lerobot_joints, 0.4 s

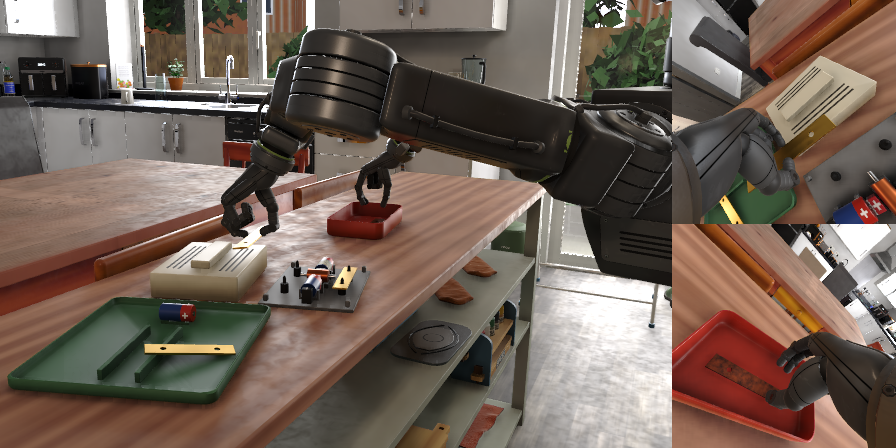R joints 87 35 -88 68 72 -55 26, 696 -200 59, 1 0 -100, 98 20 1, 33, tips 13 16 105, 20 62 105, 5 62 105, -8 34 56, -18 33 50. L joints 117 53 -119 102 76 -74 81, 555 289 95, -14 -9 -99, -84 -51 17, 10, tips 14 -23 91, 15 -53 92, 5 -38 53, -9 -35 47, -18 -35 43. Torso joints 610. Camera -144 932 346, 62 -75 -23, -76 -64 1
{"right_j1.pos": 87.3, "right_j2.pos": 35.3, "right_j3.pos": -87.8, "right_j4.pos": 68.0, "right_j5.pos": 72.0, "right_j6.pos": -55.0, "right_j7.pos": 26.2, "right_grip.pos": 41, "right_thumb_x.pos": 12.9, "right_thumb_y.pos": 16.5, "right_thumb_z.pos": 104.8, "right_index_x.pos": 20.2, "right_index_y.pos": 62.4, "right_index_z.pos": 105.1, "right_middle_x.pos": 5.1, "right_middle_y.pos": 61.9, "right_middle_z.pos": 105.3, "right_ring_x.pos": -8.0, "right_ring_y.pos": 33.6, "right_ring_z.pos": 55.7, "right_little_x.pos": -17.8, "right_little_y.pos": 32.8, "right_little_z.pos": 50.0, "left_j1.pos": 116.6, "left_j2.pos": 53.4, "left_j3.pos": -118.8, "left_j4.pos": 101.6, "left_j5.pos": 76.4, "left_j6.pos": -74.3, "left_j7.pos": 80.7, "left_grip.pos": 12, "left_thumb_x.pos": 14.0, "left_thumb_y.pos": -23.2, "left_thumb_z.pos": 90.9, "left_index_x.pos": 14.7, "left_index_y.pos": -53.5, "left_index_z.pos": 91.6, "left_middle_x.pos": 5.2, "left_middle_y.pos": -37.6, "left_middle_z.pos": 52.6, "left_ring_x.pos": -8.8, "left_ring_y.pos": -35.3, "left_ring_z.pos": 47.0, "left_little_x.pos": -18.3, "left_little_y.pos": -34.8, "left_little_z.pos": 43.3, "t1.pos": 610.3}

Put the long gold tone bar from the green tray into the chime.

{"right_j1.pos": 87.4, "right_j2.pos": 35.4, "right_j3.pos": -87.7, "right_j4.pos": 68.0, "right_j5.pos": 72.0, "right_j6.pos": -55.1, "right_j7.pos": 26.2, "right_grip.pos": 41, "right_thumb_x.pos": 12.7, "right_thumb_y.pos": 16.7, "right_thumb_z.pos": 104.8, "right_index_x.pos": 19.5, "right_index_y.pos": 61.7, "right_index_z.pos": 105.5, "right_middle_x.pos": 5.1, "right_middle_y.pos": 61.7, "right_middle_z.pos": 105.3, "right_ring_x.pos": -8.0, "right_ring_y.pos": 33.6, "right_ring_z.pos": 55.8, "right_little_x.pos": -17.7, "right_little_y.pos": 32.9, "right_little_z.pos": 50.1, "left_j1.pos": 111.9, "left_j2.pos": 44.7, "left_j3.pos": -119.2, "left_j4.pos": 102.7, "left_j5.pos": 76.2, "left_j6.pos": -71.4, "left_j7.pos": 91.1, "left_grip.pos": 0, "left_thumb_x.pos": 14.6, "left_thumb_y.pos": -30.8, "left_thumb_z.pos": 87.9, "left_index_x.pos": 16.0, "left_index_y.pos": -46.4, "left_index_z.pos": 88.5, "left_middle_x.pos": 5.2, "left_middle_y.pos": -37.1, "left_middle_z.pos": 53.3, "left_ring_x.pos": -8.5, "left_ring_y.pos": -35.1, "left_ring_z.pos": 47.0, "left_little_x.pos": -17.8, "left_little_y.pos": -34.0, "left_little_z.pos": 43.9, "t1.pos": 609.7}
